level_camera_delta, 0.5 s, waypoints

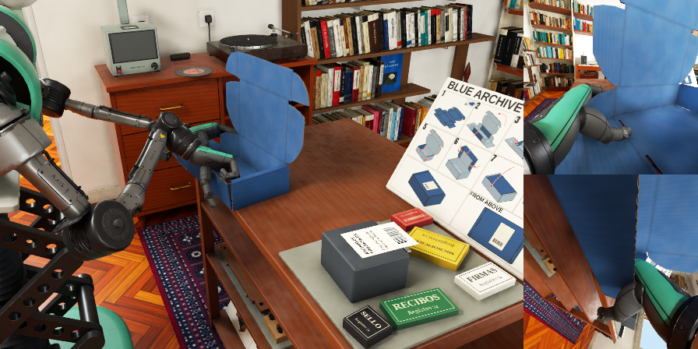R -91 547 939, 31 70 -64, 84 11 53, 43, tips 15 7 124, 14 87 126, 6 44 74, -10 40 66, -22 39 59. L -109 547 1212, 65 57 -50, -76 46 -46, 64, tips 32 -11 125, 21 -92 125, 4 -89 125, -12 -89 121, -28 -86 109. Base. Camera 1298, -1 46 89, 100 2 0

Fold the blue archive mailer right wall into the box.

R502497494500502501499t500500500i500502499m500499502r499500500l501500500 L499509503502500501506t483507500i500500500m500498500r500500500 B500500500
